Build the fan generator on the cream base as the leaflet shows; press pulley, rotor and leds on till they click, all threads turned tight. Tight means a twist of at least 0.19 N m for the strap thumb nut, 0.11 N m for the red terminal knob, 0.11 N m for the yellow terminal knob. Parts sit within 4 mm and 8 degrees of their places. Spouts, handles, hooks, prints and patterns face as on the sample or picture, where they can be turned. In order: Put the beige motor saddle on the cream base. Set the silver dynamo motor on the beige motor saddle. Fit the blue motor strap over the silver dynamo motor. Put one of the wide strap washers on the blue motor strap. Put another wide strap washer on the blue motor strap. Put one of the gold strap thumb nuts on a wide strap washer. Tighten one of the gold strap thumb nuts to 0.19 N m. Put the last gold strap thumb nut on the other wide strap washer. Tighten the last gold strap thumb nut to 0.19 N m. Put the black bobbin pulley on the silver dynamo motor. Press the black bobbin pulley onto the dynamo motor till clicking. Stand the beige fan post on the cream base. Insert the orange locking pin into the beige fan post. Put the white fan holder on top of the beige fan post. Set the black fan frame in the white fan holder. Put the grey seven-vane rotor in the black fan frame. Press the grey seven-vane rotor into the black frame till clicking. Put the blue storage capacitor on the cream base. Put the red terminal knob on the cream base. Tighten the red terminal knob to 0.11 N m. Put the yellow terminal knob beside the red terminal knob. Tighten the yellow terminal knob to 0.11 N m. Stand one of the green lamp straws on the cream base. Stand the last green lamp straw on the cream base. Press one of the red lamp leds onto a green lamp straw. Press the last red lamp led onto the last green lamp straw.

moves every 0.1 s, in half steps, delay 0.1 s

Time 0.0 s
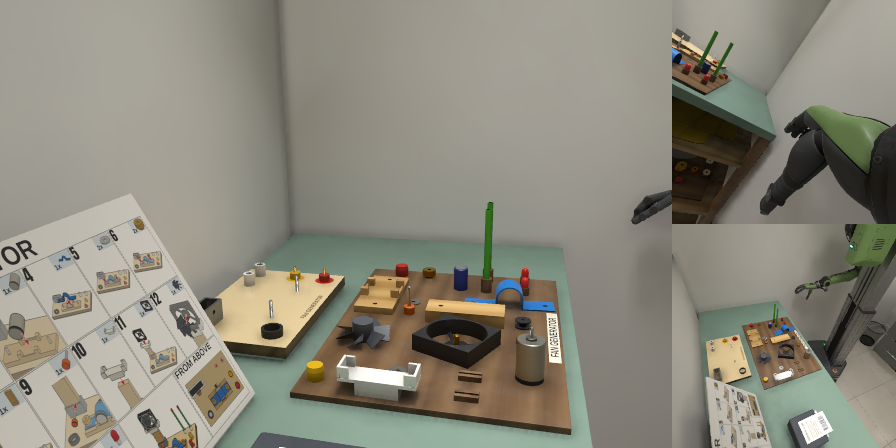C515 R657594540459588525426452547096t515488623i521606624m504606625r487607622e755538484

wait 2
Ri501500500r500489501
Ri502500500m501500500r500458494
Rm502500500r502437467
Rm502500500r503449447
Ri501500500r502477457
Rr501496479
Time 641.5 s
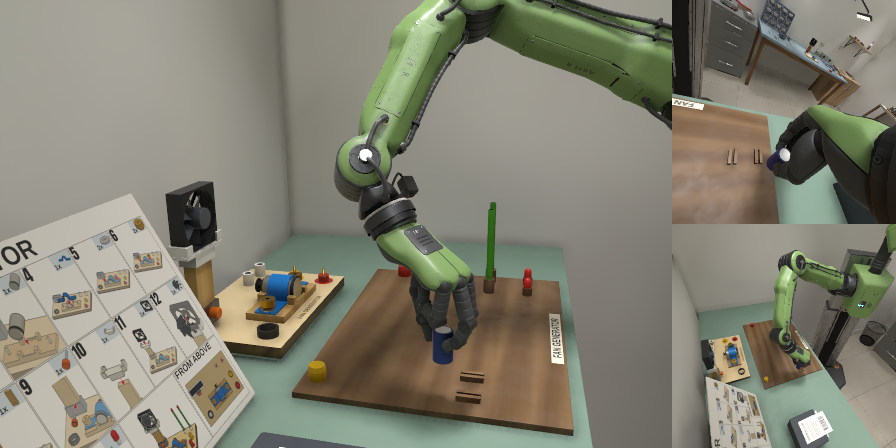C515 R527581418504600500568497427016t515531624i524562625m507562625r490543556e543484467

R502470500e500470500
R502484500
R500496500
hold
hold
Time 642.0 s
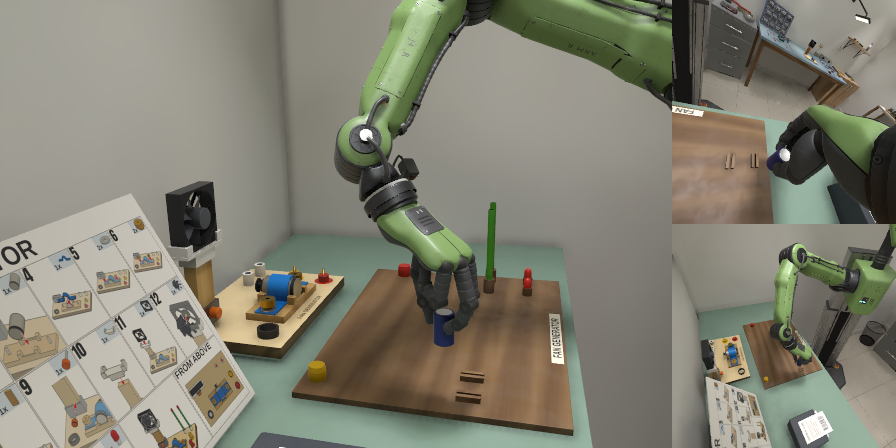C515 R527579418504600500568497427016t515531624i524562625m507562625r490543556e543481467

hold
R487500508500510498500
R473504516501522496500
R462506527501532494500
R455508532501536494500
R453508534501540494500
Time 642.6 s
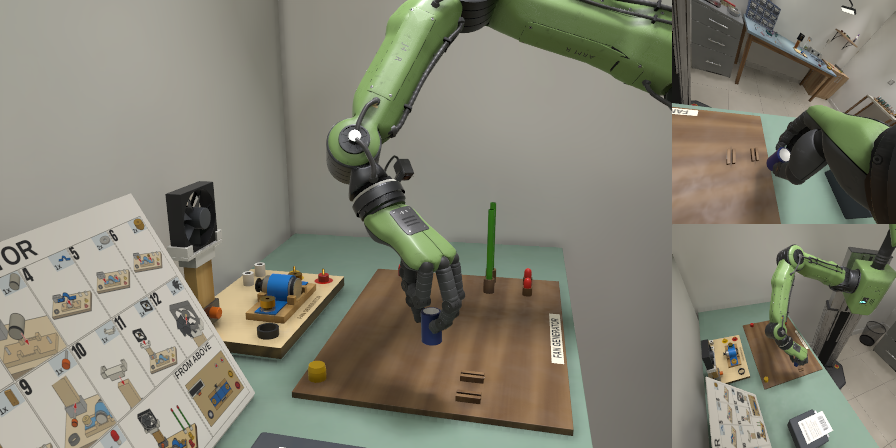C515 R521579421507600499555496416016t515531624i524562625m507562625r490543556e543485474

R453508534501540494500
R453508534501540494500
R453508534501540496500
R451508533501540496500
R451508535503538496500
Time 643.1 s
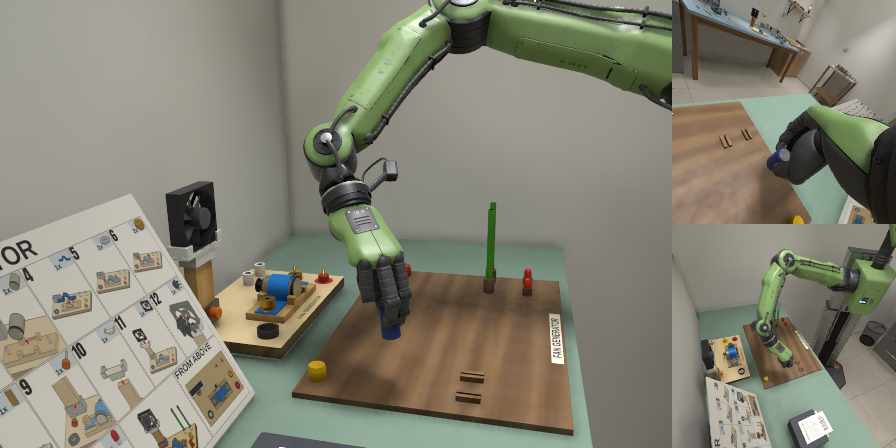C515 R509582430512599496521494403016t515531624i524562625m507562625r490543556e544492484

R451510535502538498500
R451510535502540498500
R451508535502540498500
R448508537502540500500
R448510537504538501500
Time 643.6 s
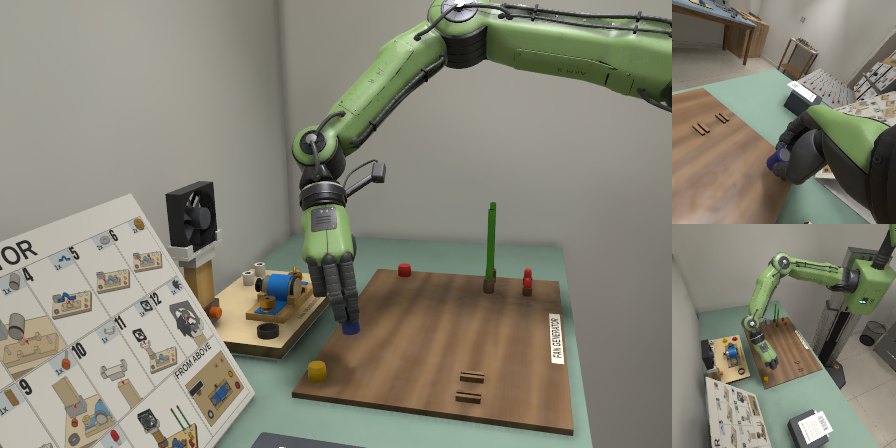C515 R495584441512599493483495402016t515531624i524562625m507562625r490543556e545496489

R448510537504540501500
R448510537504540503500
R448510537505538505500
R448510537505538505500
R448508537505538505500
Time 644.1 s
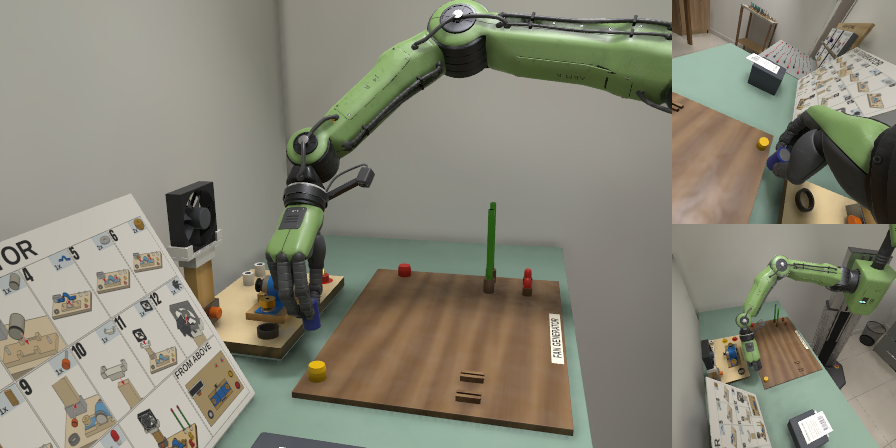C515 R483586450508599494453498412016t515531624i524562625m507562625r490543556e545499491

R450508537507538507500
R453508536507536507500
R460506529505530507500
R469502522505522507500
R482500512503512505500
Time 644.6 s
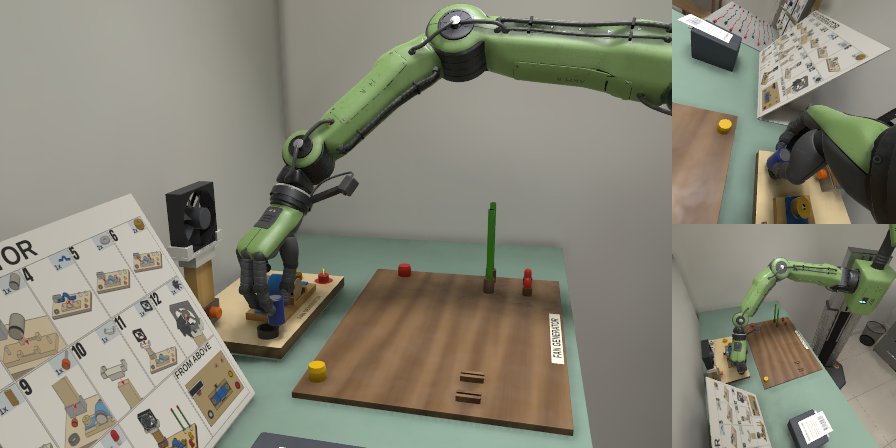C515 R471588459501600497428499430016t515531624i524562625m507562625r490543556e545500490

hold
R500500500
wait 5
R500500498
hold
hold
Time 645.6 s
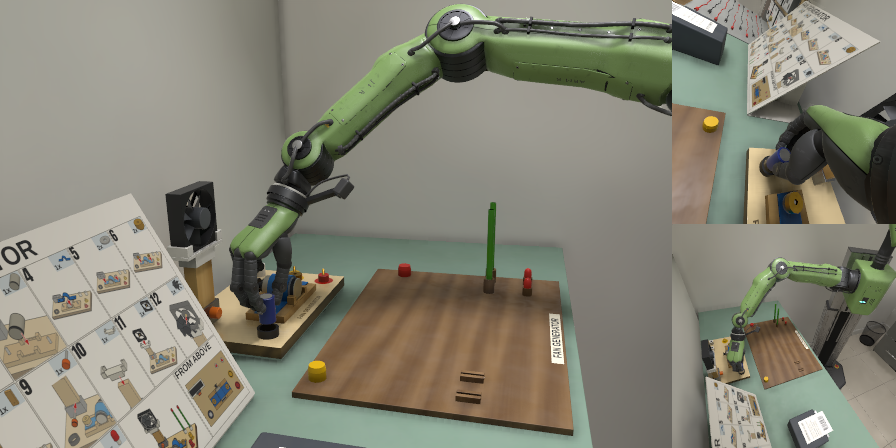C515 R469589460500600498426499433016t515531624i524562625m507562625r490543556e544500490

hold
R500504500
R500514500t501526490i498485494e500516502
R500526500e500526502
R500526500e500528500
R500516500e500516500
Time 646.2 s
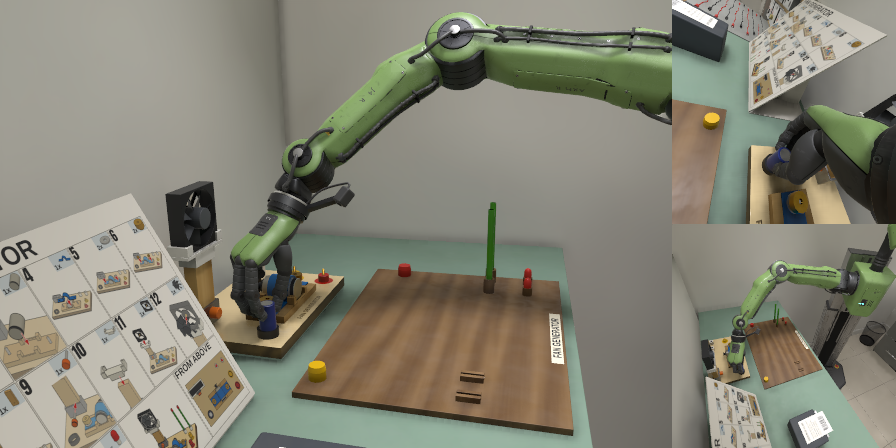C515 R469593460500600498426498433016t514531624i524562625m507562625r490543556e544505490

hold
R502504500
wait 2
R502508500t504526491i497486495
R502516500e502512502
R502524500e502522502
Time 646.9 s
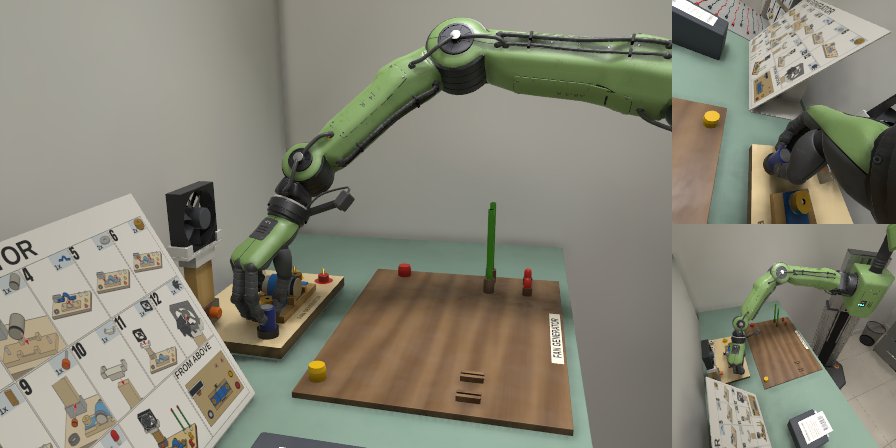C515 R469593460500600498426498433016t514530624i524561625m507562625r490543556e544506490

R502526500e502522502
hold
Rt505529489i498488496
hold
hold
R500512500t503518495i498493498m499492497
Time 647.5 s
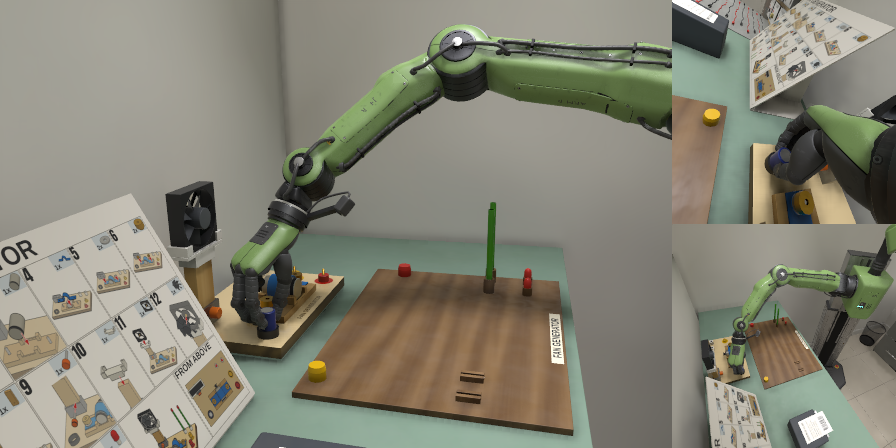C515 R469595460499600498426498433016t513530624i525561625m507561624r490543556e544508490

R498508500t500503500i499499500m500498500
R498508500500500500500t500499500i500501500m500501500
Rt500498500i500502500m500503500
R500502500t500498499i500504500m500504500
Rt501496499i500507500m500507500r500499502
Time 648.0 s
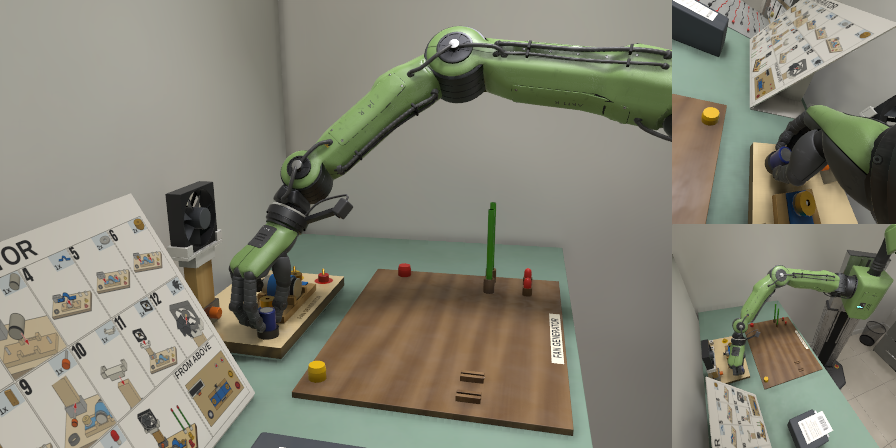C515 R469596460500600498426498433023t513525625i524563625m507563624r490543556e544508490

Rt502494499i500508500m500508500r500499505
Rt502496500i500506500m500507500r500499505
Rm500504501r500499506
Rt500501501i500502501r500499505
Rr500499504
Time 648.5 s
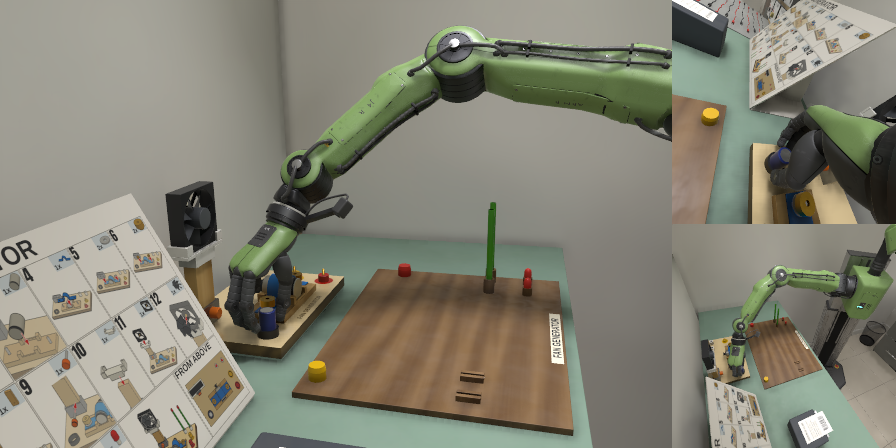C515 R469595459500600497426498433036t515521624i524571625m507572625r490541563e544508490

Rt500501500
Rr500500501
Rr500500501
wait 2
R502498500
R502490500
R500478500e500480502
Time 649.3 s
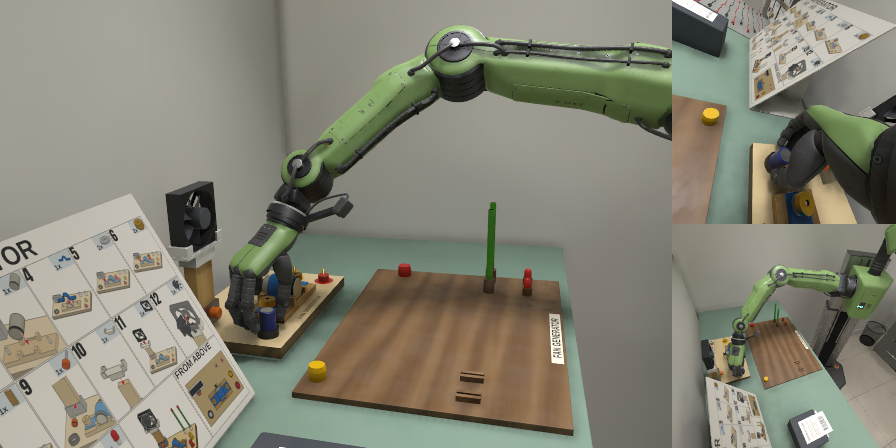C515 R469595460500600498426498433035t515522624i524572626m507572625r490540566e544507490

R500466500e500470500
R502456498e500460500
R502446498e500452502
R502438500500500500500e502450502
R502444500e500452502
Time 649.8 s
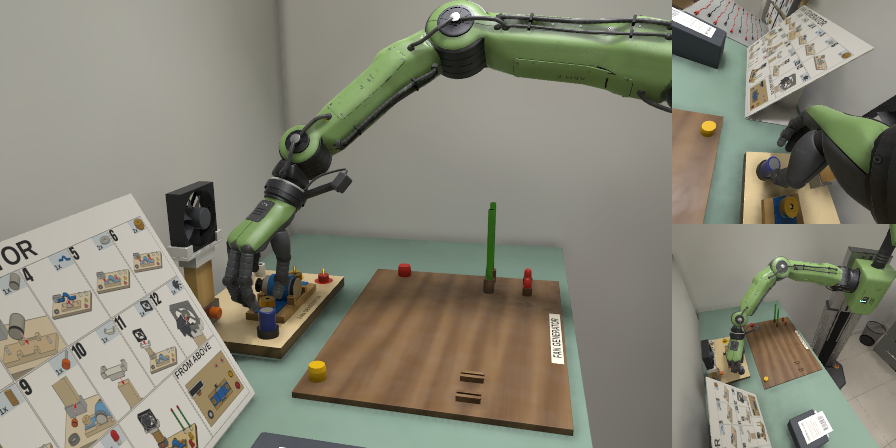C515 R468583459500600497427498432035t515522624i524572626m507572625r490540566e544496490

R504448501e500454500
R504452501e500454500
R504448501e500454500
R504450499e500454500
R504452499e500454500
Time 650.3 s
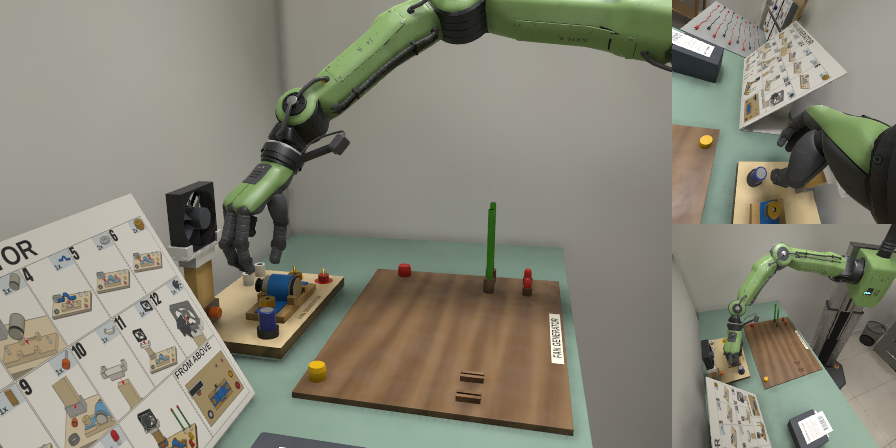C515 R468569459500600496427498432035t515522624i524572626m507572625r490540566e544484490

R504450501e500454500
R504452501e500454500
R504450501e500454500
R504450501e500454500
R502448500e500454500
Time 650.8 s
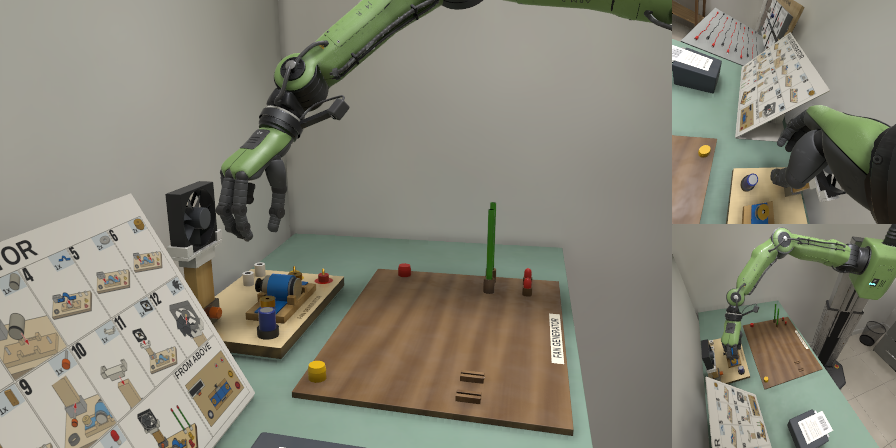C515 R468558460500600496427498432035t515522624i524572626m507572625r490540566e544471490

R504450499e500454500
R504452499e500454500
R504458501e500456500
R504470501e500462500
R502482500e500478500
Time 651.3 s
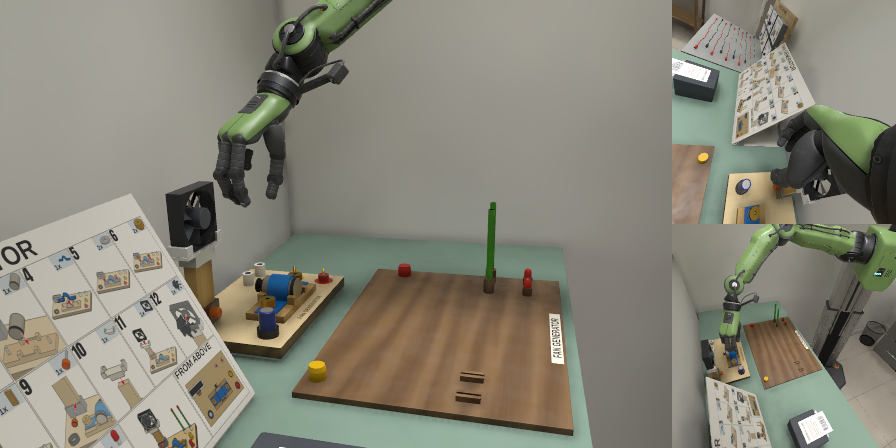C515 R469546459500600497426498432035t515522624i524572626m507572625r490540566e544459490

R500494500
hold
hold
hold
hold
R515512520498494498500t500497500i499503499m499503500
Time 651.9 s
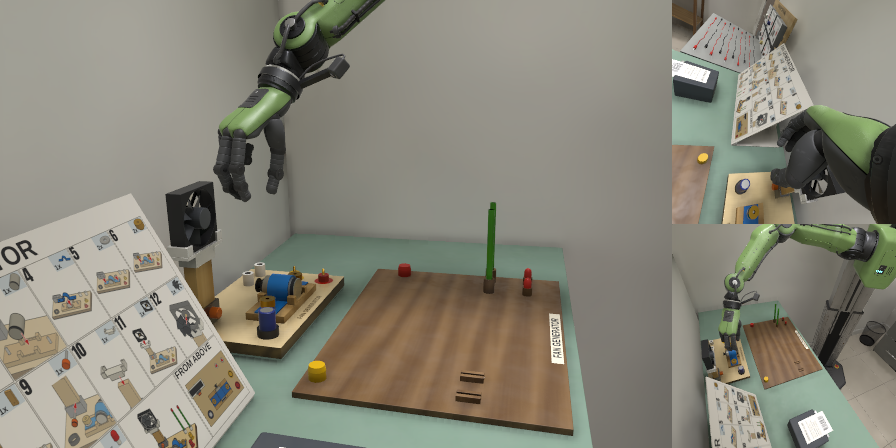C515 R469546460500600497426498433035t515522624i524572626m507572625r490540566e544459490

R530526543499488494500
R546540563497482492500i500502500
R555544570495480491500
R560548573495478491500
R563548571497478494500
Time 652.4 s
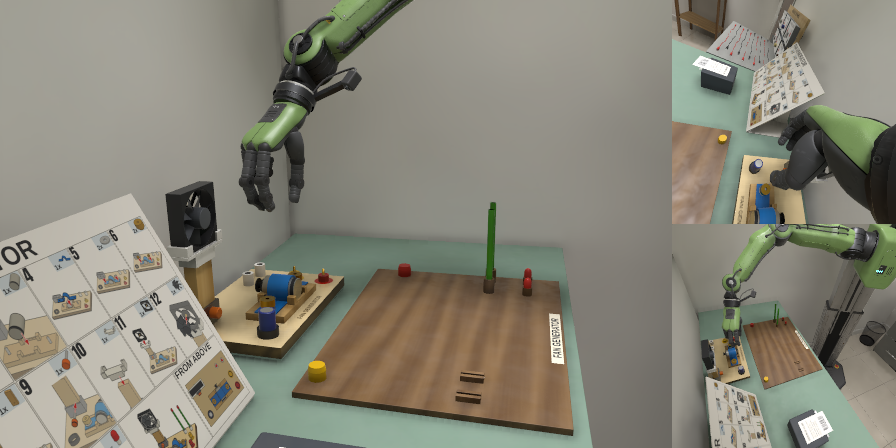C515 R479555473506600495436500424041t515519624i524575626m506575625r490540566e549467500

R565548572499478496500
R564548574498478498500
R564546576498478500500
R566546576500480500500
R564546574499482504500
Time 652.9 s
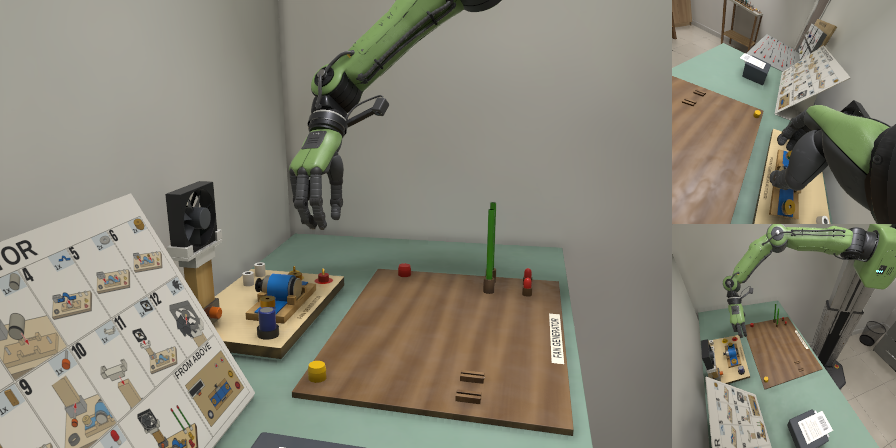C515 R495567492509599494452499412041t515519624i524575626m506575625r490540566e557477510

R564544574499484506500
R564546574501486508500
R564546574501488510500
R566546574500490512500
R566544574502490514500
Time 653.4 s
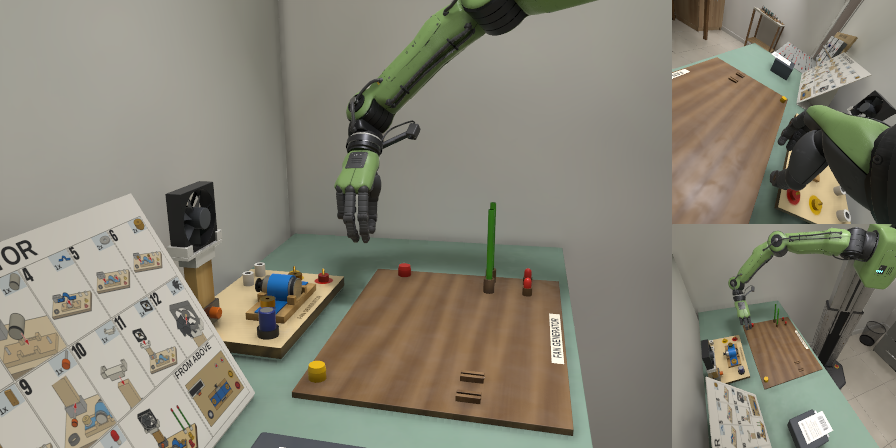C515 R514580513501600495465495407041t515519624i524575626m506575625r490540566e568486519

R565544572504492515500
R562542565504494515500
R551534552502496512500
R539526538503498510500
R523516521
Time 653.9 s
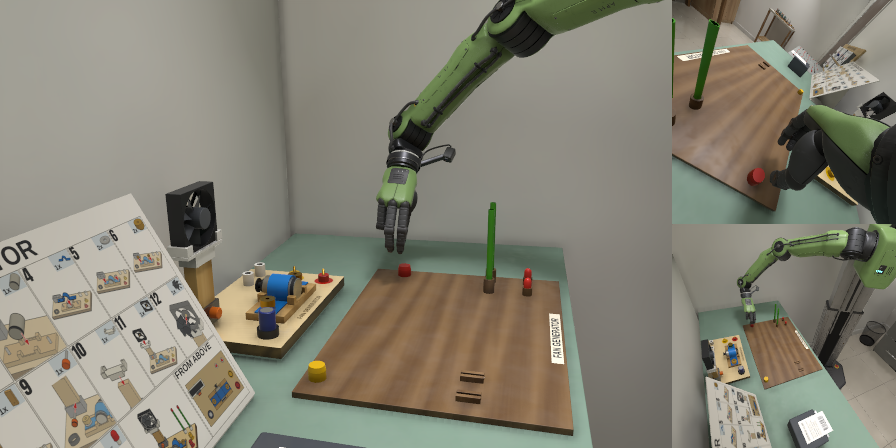C515 R527589527489599497470494405041t515519624i524575626m506575625r490540566e580494525

hold
hold
hold
hold
R500512498504500503500
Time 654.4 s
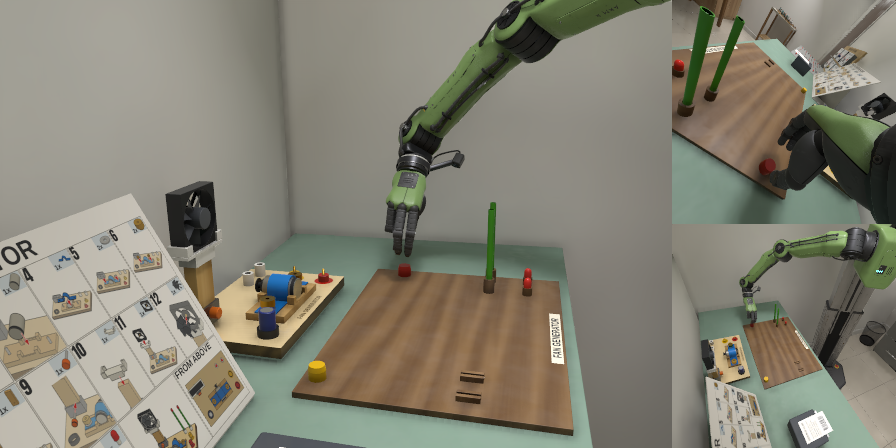C515 R529591529488599498470494405041t515519624i524575626m506575625r490540566e581495525

R501524496507502507500
R501534496509506509500
R498534498509508509500
R498532498509506509500
R500526500507506507500
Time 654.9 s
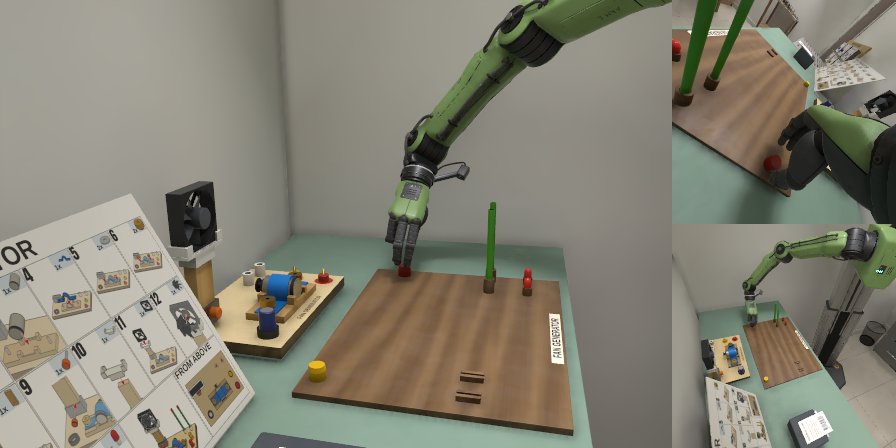C515 R529598529482598505466498406041t515519624i524575626m506575625r490540566e584498526

R500520500505504507500
R500516500503504505500
hold
hold
hold
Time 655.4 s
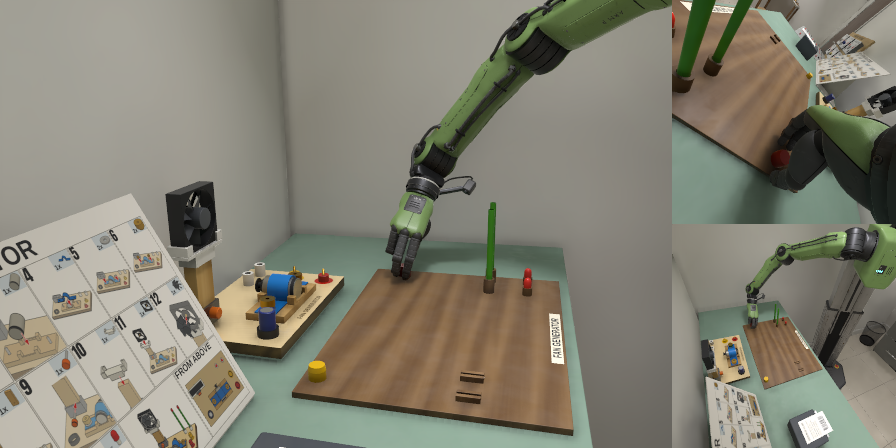C515 R528602529478597509463500407041t515519624i524575626m506575625r490540566e586500526

Rt500505500i500494500m500495500
hold
Rt500505500i500494500m500495500
R500502500502500500500t500504500i500494500m500495500
Rt500504500i500494500m500495500
Ri500494500m500495500
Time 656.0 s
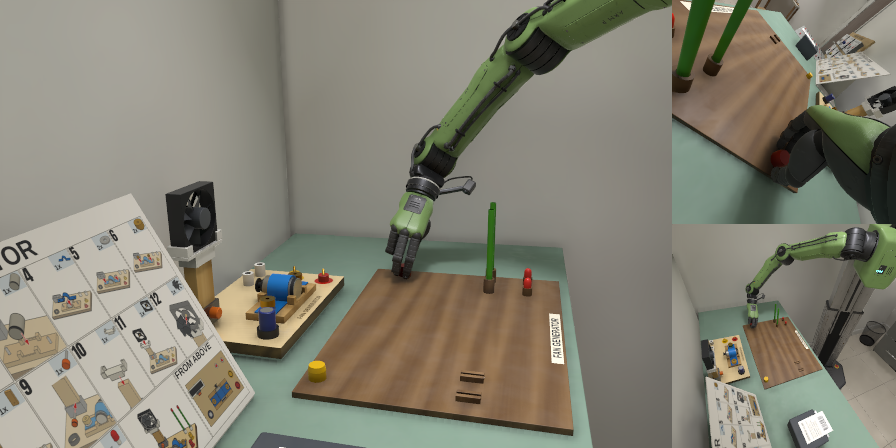C515 R528602528478597509463500407028t515525624i524567626m506568625r490540566e585500526

R500502502500500500500t500504500i500493499m500495500
Rt500504500i500493499m500495500
Rt500501500i500496500m500495500
Rt500503499i499498499m500499499
Rt501510497i499496498m500497498r500500498
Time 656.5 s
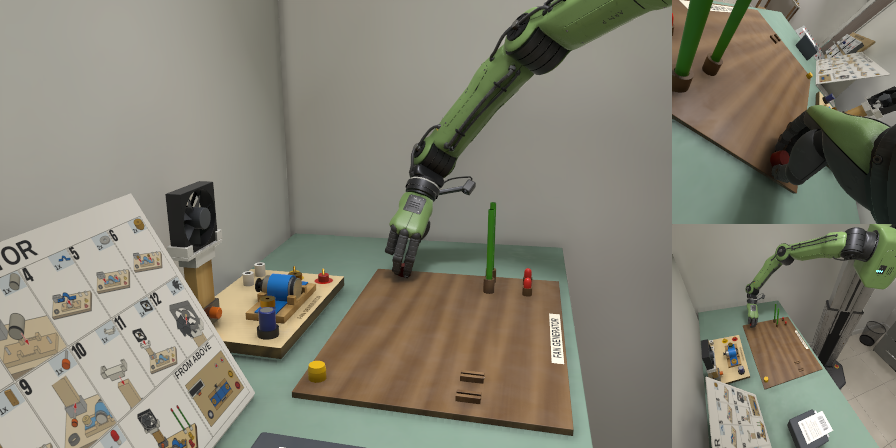C515 R528602529478597509463500407020t515527625i524561626m506562626r490540566e585500526

Rt502517495i498493497m500495497r500500497
Rt502518495i498492497m500493497
Ri498491497r500500497
Rr500500497
hold
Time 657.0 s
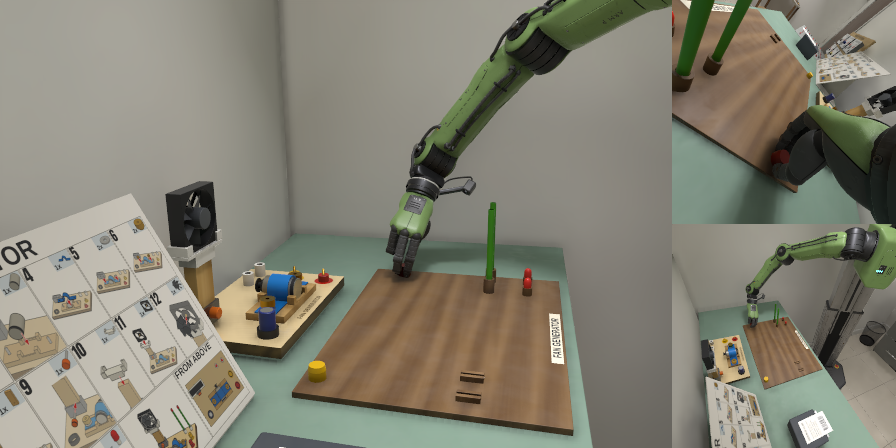C515 R528602529478597509463500407017t515530624i523561625m506562625r490540562e586500526

Rr500500497
R500496500500496500500
R500488500500490500500r500501497
R500484500500486500500
R500482500500486500500
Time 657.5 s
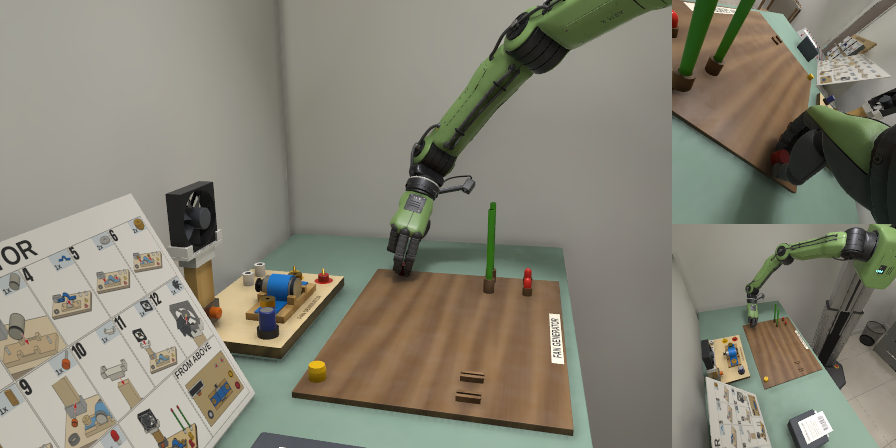C515 R528600529477597508467500405017t515530624i523561625m506562625r490541558e585499526

R502486500500490500500r500501498
R502492500500494500500
hold
hold
hold
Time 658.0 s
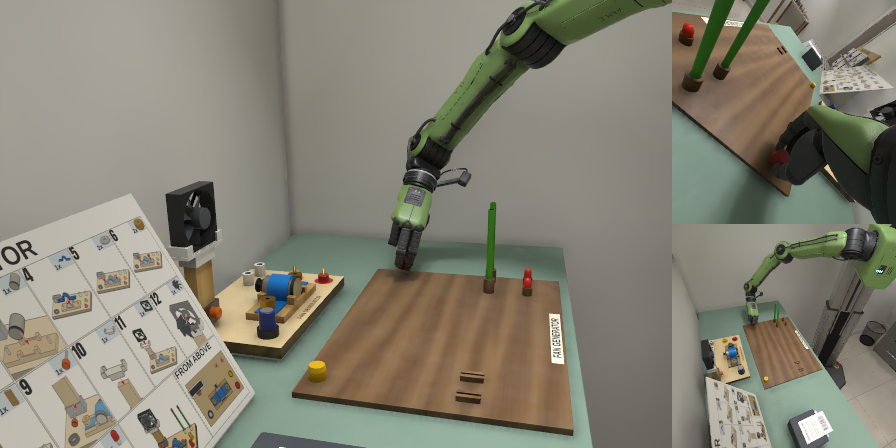C515 R528598529477597506474500404017t515530624i523561625m506562625r490542556e584498526

R500494500
R500490500
R500490498
R500496498
hold
hold
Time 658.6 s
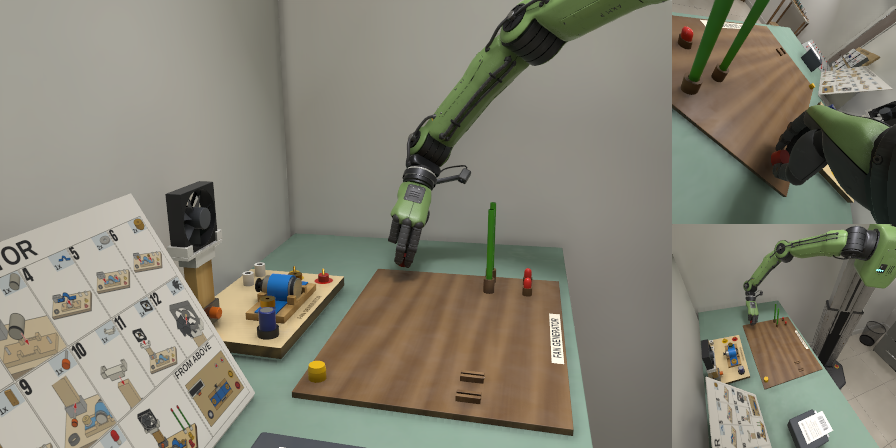C515 R528597529477597506474500404017t515530624i523561625m506562625r490542556e583496526

B500500505
B500500519
B500500537
R499498496t501515496r499501500 B500500548
R497498494 B500500545
B500500530
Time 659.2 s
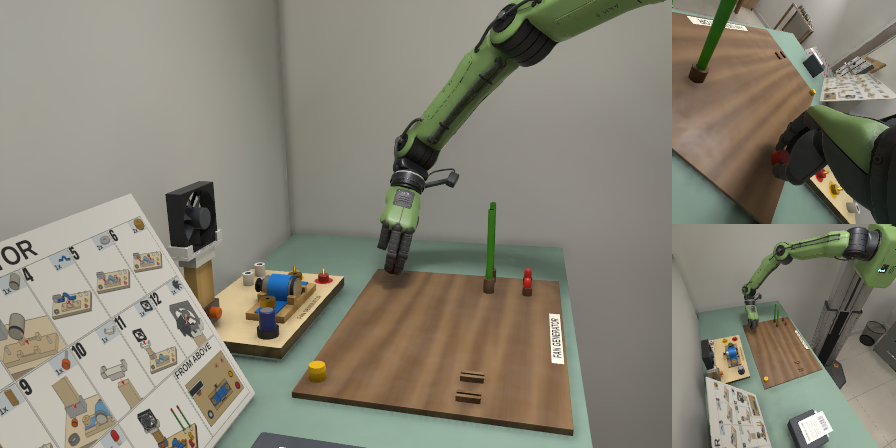C515 R519597514476597504484500401017t515529624i523561625m506562625r490543556e573496516

R504500503
R505500507
hold
hold
hold
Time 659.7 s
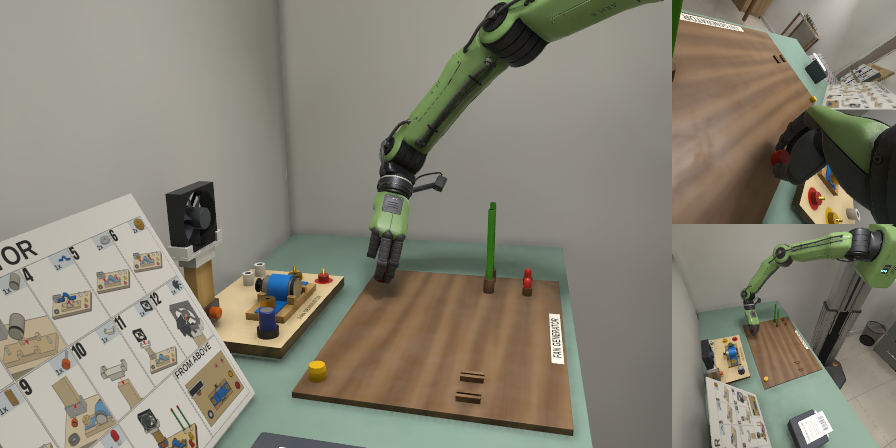C515 R517597510476597503487500401017t514529624i523561625m506562625r489543556e572496514

hold
hold
hold
R485494504501510496500
R469486508503522492500
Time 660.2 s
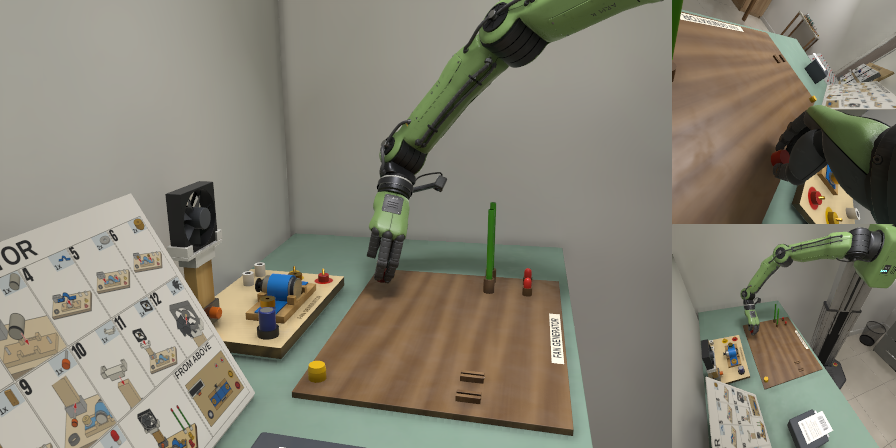C515 R516597510476597503487500401017t514529624i523561625m506562625r489543556e571496514

R452478509503530490500
R448476511503536490500
R444472510501538492500
R444470510501540494500
R442472508498540498500
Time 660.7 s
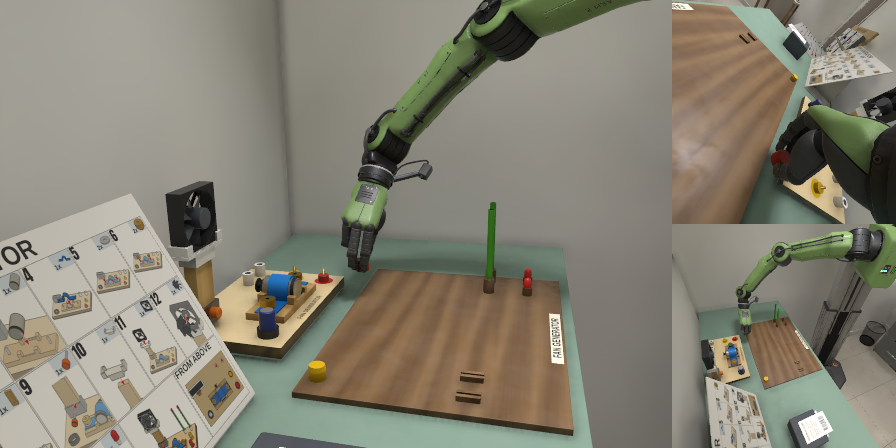C515 R504591512487599511458504409017t514529624i523561625m506562625r489543556e566493511

R445476506498540500500
R451490505499538506500
R457504504501534510500
R469516502502528512500i499492498
R480518501505520511500
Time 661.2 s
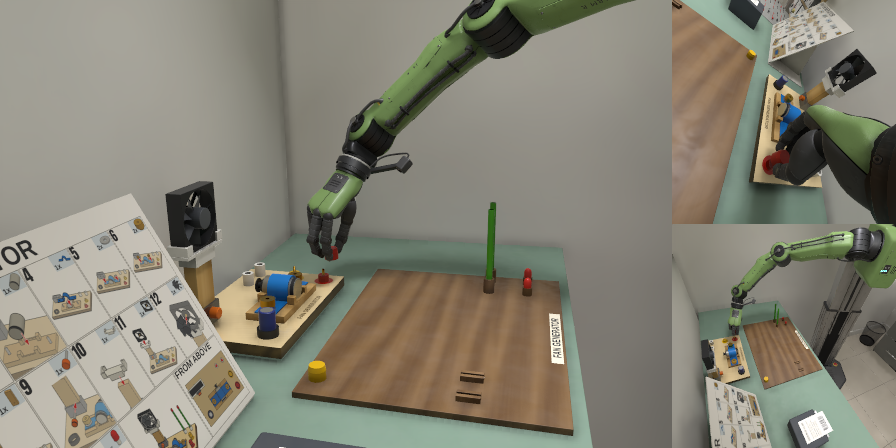C515 R491588514487598514431501428017t514529624i523561625m506562625r489543556e564494509

R490514501503512506500
hold
hold
hold
R500498500498502500500
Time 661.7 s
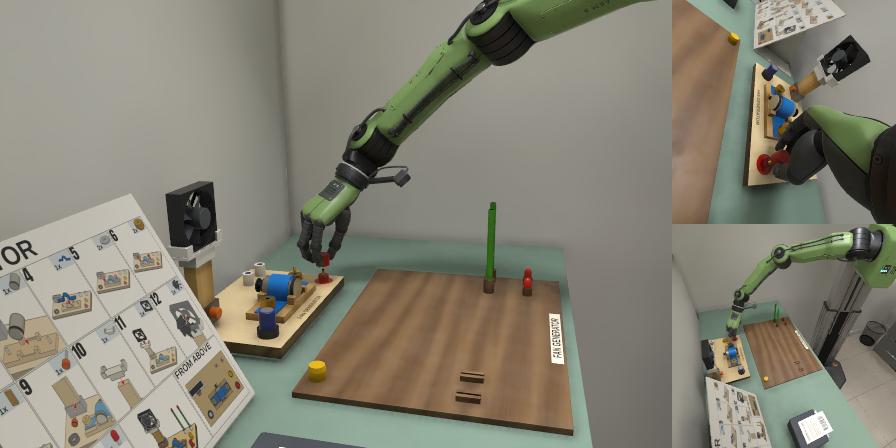C515 R489590514485597517425500433017t514530624i524561626m506562625r489543556e565495509

R500496502496502499500
R500496502496502499500
hold
hold
hold
R500508498e500508500
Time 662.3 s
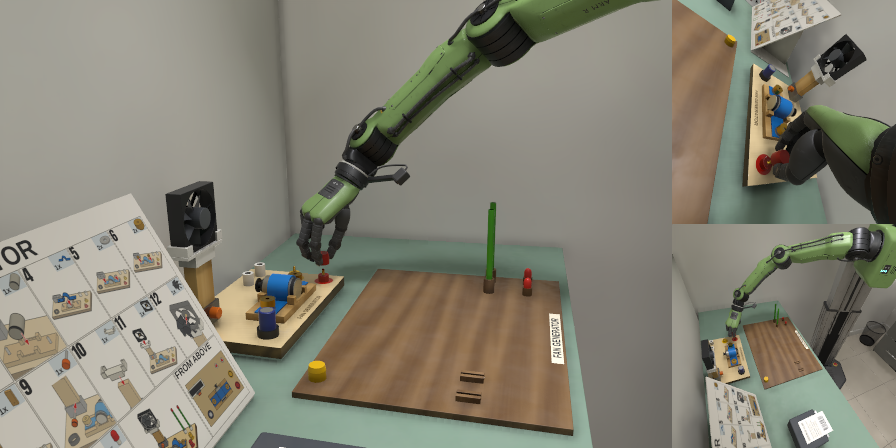C515 R489590515485598515424499434017t514530624i524561626m506562625r489543556e565496509

R500522498e500522500
R500530500e500528500
R500522500e500522500
hold
hold
